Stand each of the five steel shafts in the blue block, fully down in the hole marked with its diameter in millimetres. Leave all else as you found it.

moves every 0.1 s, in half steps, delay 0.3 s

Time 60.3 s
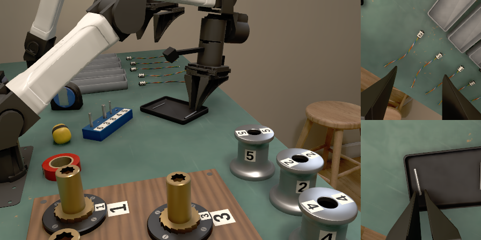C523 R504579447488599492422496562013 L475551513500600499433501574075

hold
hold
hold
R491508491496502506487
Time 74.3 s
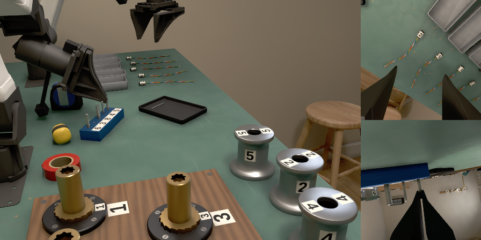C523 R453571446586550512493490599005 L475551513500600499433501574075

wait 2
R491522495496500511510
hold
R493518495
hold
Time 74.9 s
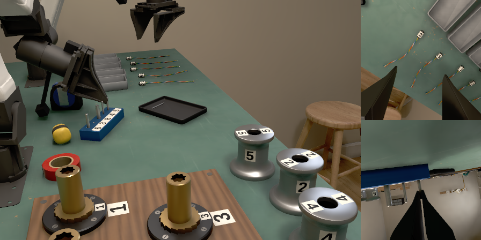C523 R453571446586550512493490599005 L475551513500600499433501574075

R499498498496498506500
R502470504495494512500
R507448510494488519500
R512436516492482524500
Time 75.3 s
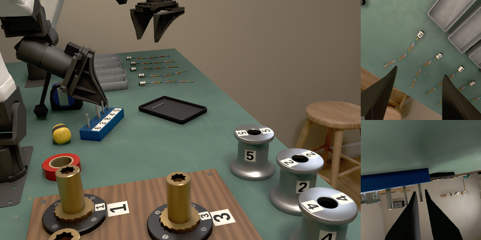C523 R452572446585552511493490599015 L475551513500600499433501574075

R520442517489480528496
R523458515486478529500
R529470514484478530500
R532476515482478531500
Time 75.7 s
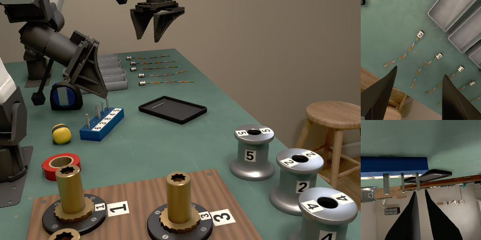C523 R454565447578560514486495599015 L475551513500600499433501574075

R535484516481480529500
R537492515484480530500
R537500513484480530500
R536504514482478531500
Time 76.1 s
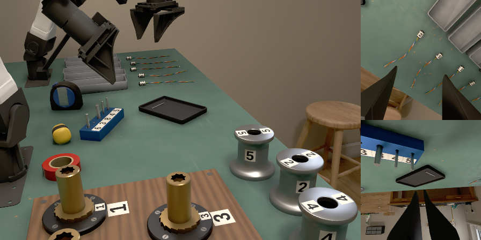C523 R459559451564575518472501596011 L475551513500600499433501574075

R535508516481478529500
R535510516481480529500
R535514516482480531500
R536514518482480531500
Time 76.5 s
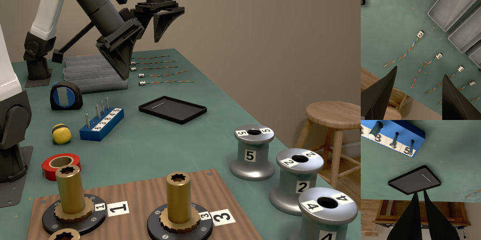C523 R466559454546587517459504591011 L475551513500600499433501574075

R536516518482478531500
R535518516481478529500
R535524516482478531500
R535528516482480531500
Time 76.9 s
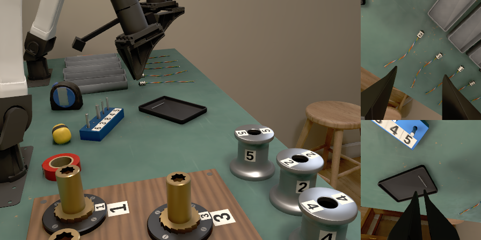C523 R473561457527596512446505584011 L475551513500600499433501574075

R535534516482480531500
R537540515480480532500
R533546513483482529500
R525552506486486522500
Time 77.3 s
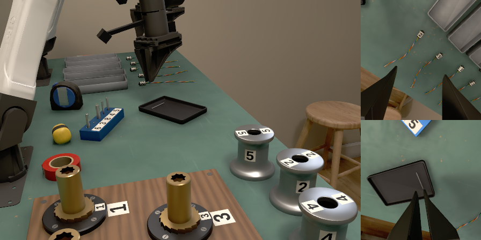C523 R479565461508600504434502575011 L475551513500600499433501574075

R512542501492492515500
R506526499
hold
hold
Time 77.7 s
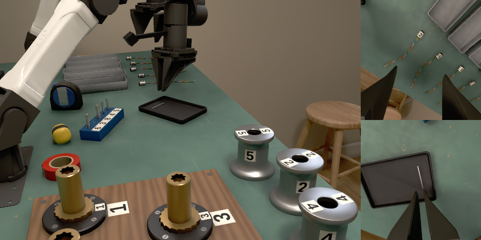C523 R486572464493600494426498567011 L475551513500600499433501574075

hold
R492512497495498507500
R483524493491496509500
R481528489490496512500
R479524490490496512500
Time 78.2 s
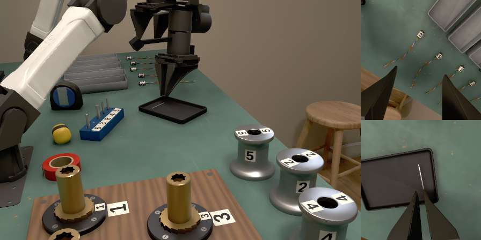C523 R486575464490599492425498566011 L475551513500600499433501574075

R480524492
R481522489491498509500
R481520489491498509500
hold
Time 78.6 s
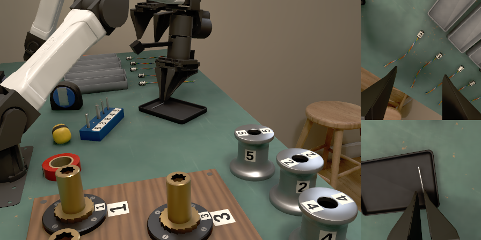C523 R485578464488599490424497565011 L475551513500600499433501574075

hold
hold
R488512493495498507489
hold
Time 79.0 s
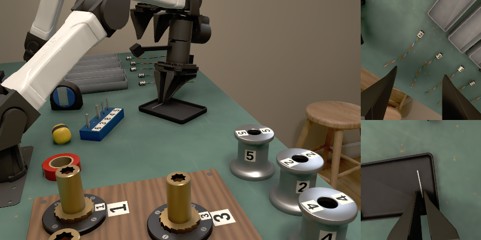C523 R484580464486598487424498565011 L475551513500600499433501574075

R488510493
hold
hold
hold
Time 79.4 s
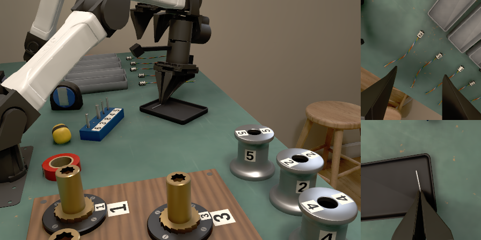C523 R484580464486598488424497565002 L475551513500600499433501574075

R495476489502506495500
R500444487509514482500
R491428482516518474500
R484426481520520468500
R480438474522520467500
R481456469520522468500
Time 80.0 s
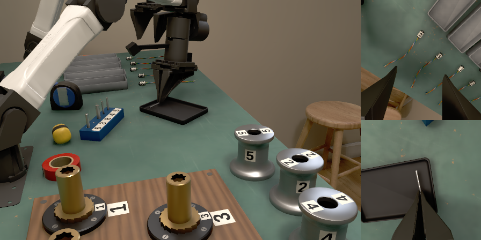C523 R483577462489599489428500569002 L475551513500600499433501574075

R477472467516524470500
R473480464515524472500
R471482463515524472500
R471480463517522471500
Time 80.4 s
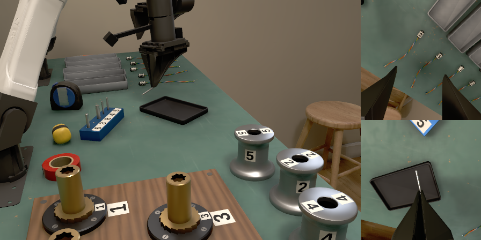C523 R480566457509600503438503578002 L475551513500600499433501574075

R472480467518522469500
R475482468518524469500
R473488469517524471500
R473490469517524471500
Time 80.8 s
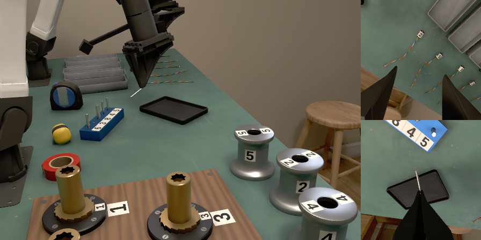C523 R474563450526596509451505587002 L475551513500600499433501574075

R471490468517524471500
R471490468519524471500
R470492466519524471500
R466496463517524471500
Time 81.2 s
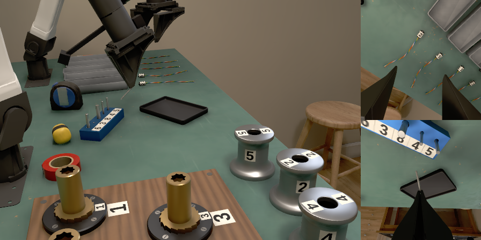C523 R469561444545589513466503594002 L475551513500600499433501574075

R464500462514524471500
R461504461514524471500
R458512460514524471500
R457518463514522473500
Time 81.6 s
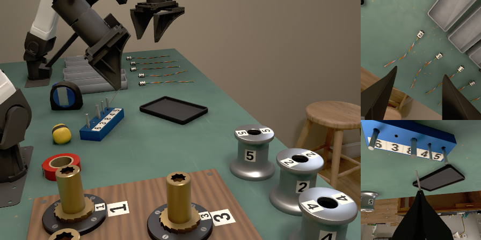C523 R463559438559579514479499598002 L475551513500600499433501574075

R464526473508514480500
R475526481
R488518490
R496510493
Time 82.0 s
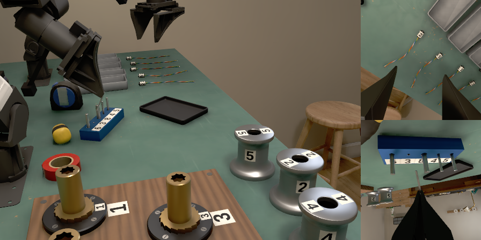C523 R454562431575565510495491599002 L475551513500600499433501574075

R500504496
hold
hold
R501508493495504498500
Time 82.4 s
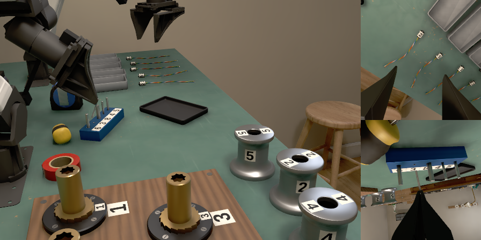C523 R451565430576564510496490599002 L475551513500600499433501574075

R501514493493506499500
R503512492
hold
R503500496498502496500
hold
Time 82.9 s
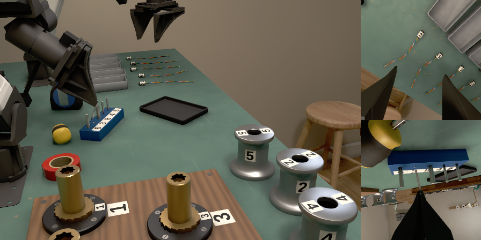C523 R451566429576565507497492600002 L475551513500600499433501574075

hold
R504504498500504496500
R506508499500508496500
R507510496499510494500
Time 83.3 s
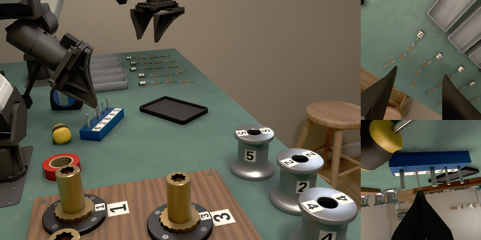C523 R451567429576564506498493600002 L475551513500600499433501574075

R507508496497508495500
R505506496
hold
hold
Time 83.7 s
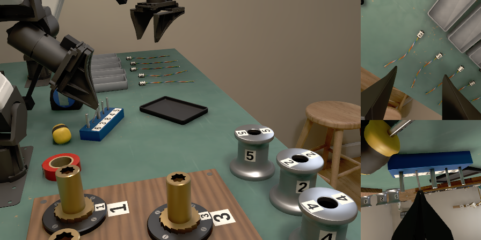C523 R452568429577564504501492600002 L475551513500600499433501574075

R501506497498500501509
R498510496498500501509
R496510495497500499509
R494512492497502495509
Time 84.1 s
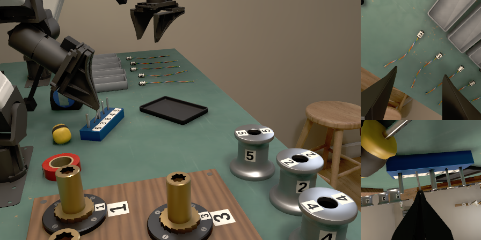C523 R452568429578563502503492600002 L475551513500600499433501574075

R494510492497500490509
R492508493498500492509
R486508498499500498509
R479506503502500504509
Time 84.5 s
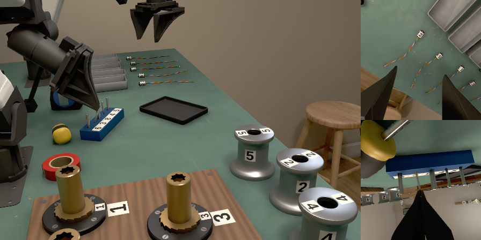C523 R452568429580560502504492600002 L475551513500600499433501574075

R475506503503500505509
R473506504503500505509
R475506503503500505509
R479504503503500505509
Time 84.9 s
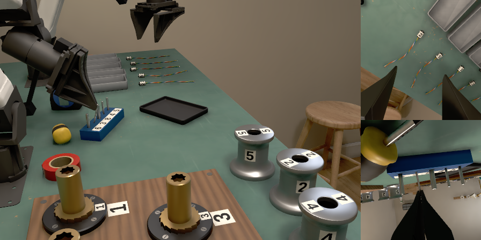C523 R450568429582557502503491600003 L475551513500600499433501574075

R485500505502502504509
hold
hold
R494500505504500505500
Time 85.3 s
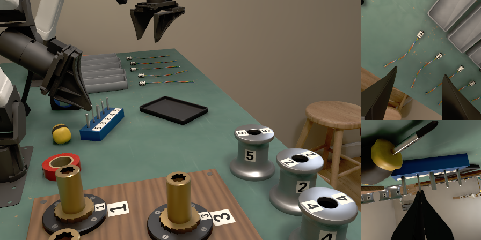C523 R447569428582558503503491600003 L475551513500600499433501574075

hold
hold
hold
hold
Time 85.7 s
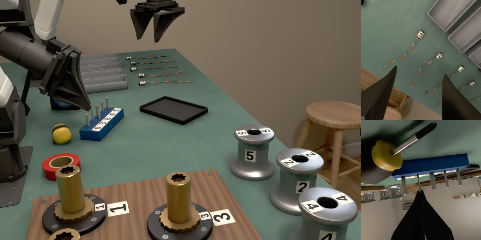C523 R447569429582557502504491599003 L475551513500600499433501574075

hold
hold
R492510502502500504500
R490520498500502504500
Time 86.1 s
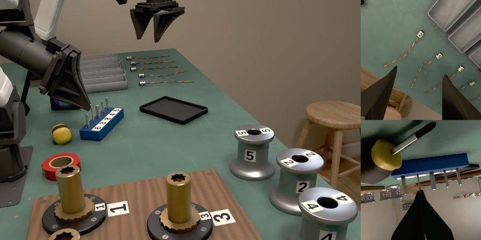C523 R447569429582557502504491599003 L475551513500600499433501574075

R496522495499502503500
R502522495498502501509
R502522495498500501509
R499520498
hold
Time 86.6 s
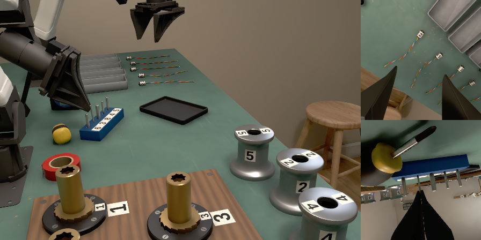C523 R447569429582557502504490599003 L475551513500600499433501574075

hold
hold
hold
hold
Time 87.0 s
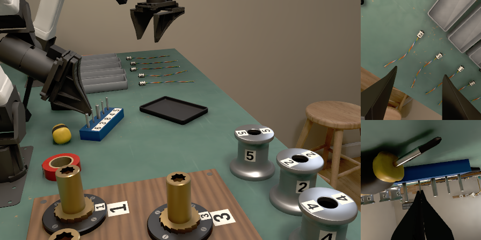C523 R447572428582556502504491599003 L475551513500600499433501574075

R499510498499502503510
hold
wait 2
R496494500500500504500
R493470504501500511500
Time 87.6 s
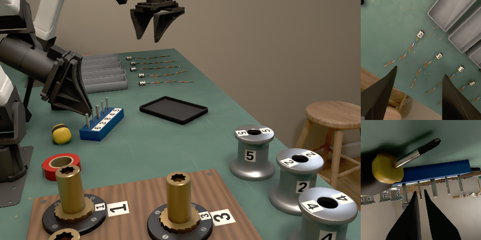C523 R448572429582556502504491599013 L475551513500600499433501574075

R492450506503502521500
R489442510506502530500
R489448505502500537500
R489454501501498538500
R486460498500498536532
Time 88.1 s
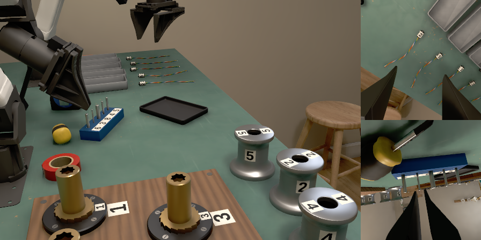C523 R447568429579561502505491599013 L475551513500600499433501574075

R483464497501498533500
R486472498500500527500
R493482499501500515500
hold
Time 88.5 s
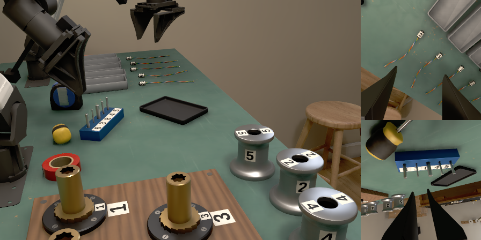C523 R445559430562578503506491599032 L475551513500600499433501574075

hold
hold
hold
hold
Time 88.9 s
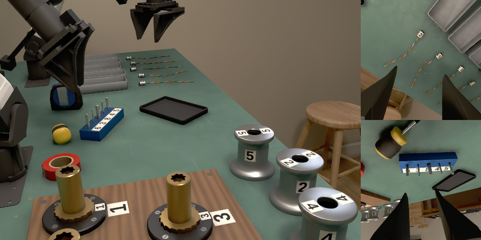C523 R444557430555583504506492599045 L475551513500600499433501574075

hold
hold
hold
hold
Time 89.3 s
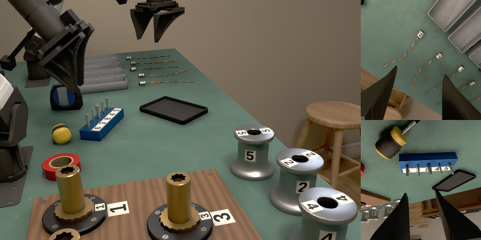C523 R444557430555583503506492599045 L475551513500600499433501574075

hold
hold
hold
hold
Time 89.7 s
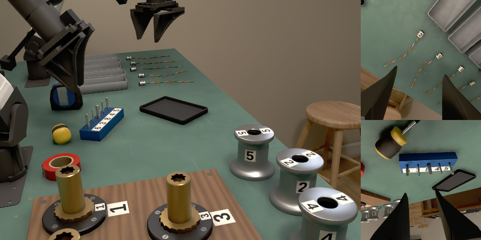C523 R444557430555583503506492599045 L475551513500600499433501574075

done
